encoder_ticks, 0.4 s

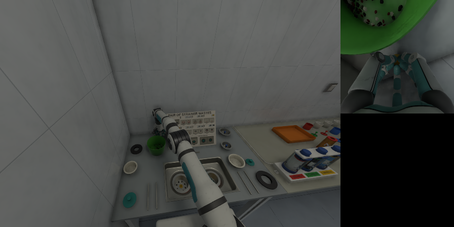R joints -14 72 36 -2 72 10, 788 172 884, 1 -4 -100, 100 8 1, 13, tips 0 -14 145, 14 -5 146, 8 11 145, -9 12 145, -15 -5 146. Torso joints 684. Base. Camera 32 177 1648, 81 -10 -57, -13 -99 0
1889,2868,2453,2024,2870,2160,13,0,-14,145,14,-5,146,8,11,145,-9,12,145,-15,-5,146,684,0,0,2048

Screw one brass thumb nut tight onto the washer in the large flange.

1889,2862,2452,2024,2877,2160,0,0,-12,144,8,-3,143,5,6,142,-5,7,143,-8,-2,143,684,0,0,2048
